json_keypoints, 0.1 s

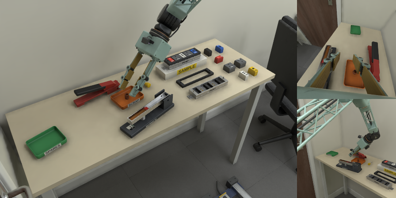R 873 470 116, -14 70 -71, 98 18 -2, 58. Base. Camera 68 878 842, 64 -40 -66, -53 -84 0
{"arm": {"points": [889.9, 386.6, 200.5, 835.0, 463.1, 116.6, 911.5, 476.9, 115.1]}, "base": [0.0, 0.0, 0.000]}

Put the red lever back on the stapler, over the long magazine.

{"arm": {"points": [935.2, 405.9, 197.8, 886.0, 485.1, 112.8, 963.2, 494.9, 112.9]}, "base": [-0.2, 0.0, 0.000]}
